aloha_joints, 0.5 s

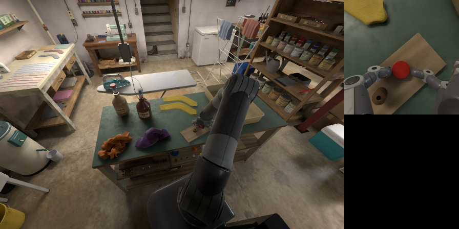R joints 53 53 17 105 95 -11 -10, 545 -390 21, 30 -22 -93, -59 -81 0, 47, tips 0 -36 158, 30 124 157, 0 34 160, -30 124 157. Torso joints 850. Camera 13 124 899, 63 -28 -73, -40 -92 0
[0.925, 0.932, 0.289, 1.836, 1.650, -0.198, -0.182, 0.31, 0.000, -0.036, 0.158, 0.030, 0.124, 0.157, 0.000, 0.034, 0.160, -0.030, 0.124, 0.157, 0.850]

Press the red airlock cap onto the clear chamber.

[0.925, 0.932, 0.290, 1.836, 1.650, -0.199, -0.183, 0.19, 0.000, -0.027, 0.158, 0.030, 0.125, 0.157, 0.000, 0.025, 0.160, -0.030, 0.125, 0.156, 0.850]
